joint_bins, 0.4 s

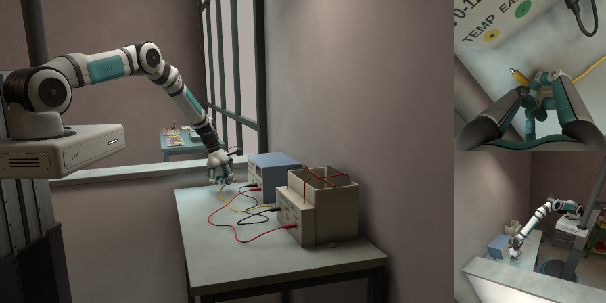R joints -67 70 65 -26 40 -118, 398 613 33, 31 1 -95, -87 -39 -29, 39, tips 0 28 100, 8 -3 134, 16 22 108, -16 22 108, -8 -2 134. Torso joints 843. Base. Camera 649 -776 464, -17 96 -20, 99 16 -5

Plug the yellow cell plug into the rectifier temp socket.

130 130 122 134 131 127 63 128 128 128 128 128 128 128 128 128 128 128 128 128 128 128 128 128 128 128
